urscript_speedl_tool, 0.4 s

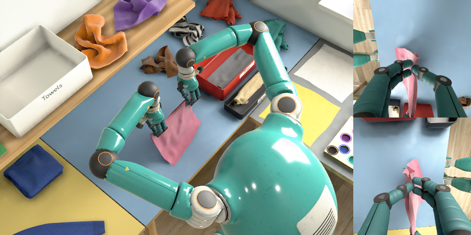R -7 1441 1087, 3 100 -3, 75 -5 -66, 0, tips 0 -6 144, 12 8 146, -12 7 145. L -134 1442 946, 3 100 -1, -76 3 65, 0, tips 0 7 144, 12 -7 145, -12 -8 145. Base. Camera 1614, -3 82 57, 100 4 0

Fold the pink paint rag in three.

speedl(in_tool([-0.001, -0.039, -0.087, 0.00, 0.00, 0.00]), a=5) # right
rq_move(255) # right
set_thumb([0.000, 0.000, 0.000]) # right
set_index([0.000, 0.000, 0.000]) # right
set_middle([0.000, 0.000, 0.000]) # right
speedl(in_tool([-0.001, 0.042, -0.086, 0.00, 0.00, 0.00]), a=5) # left
rq_move(254) # left
set_thumb([0.000, 0.000, 0.000]) # left
set_index([0.000, 0.000, 0.000]) # left
set_middle([0.000, 0.000, 0.000]) # left
set_base([0.000, 0.000, 0.000])
